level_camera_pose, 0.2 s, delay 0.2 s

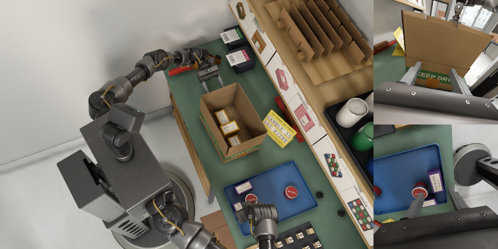R 215 1419 211, -8 98 20, -93 0 -37, 60. L 110 1398 800, 37 24 -90, -92 0 -39, 70. Base. Camera 1535, -2 91 40, 100 3 0
R554855303492598520407500463060 L528849450537524410408500461070 B500500500

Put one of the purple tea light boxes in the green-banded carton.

R554862303492598520407500463061
